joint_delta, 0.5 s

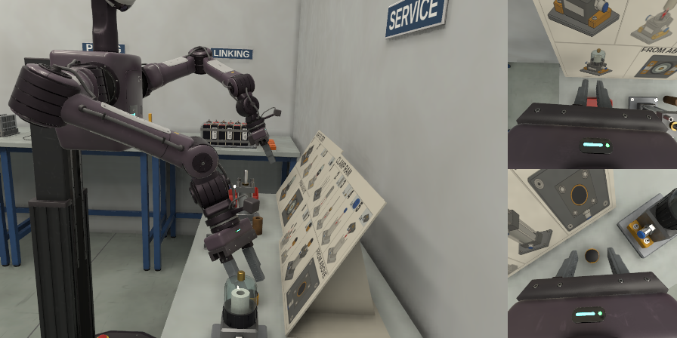R joints 100 82 -123 105 -46 -28 -44, 494 -472 48, 44 -26 -86, -51 -86 0, 56. L joints 117 46 -123 110 -57 -10 -32, 562 201 165, 45 -2 -89, -5 -100 0, 15. Torso joints 764. Base. Camera 485 -1217 462, 1 97 -23, 100 0 4

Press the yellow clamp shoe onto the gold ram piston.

R462476486477553497497500 L500500500500500500499500 B500500500
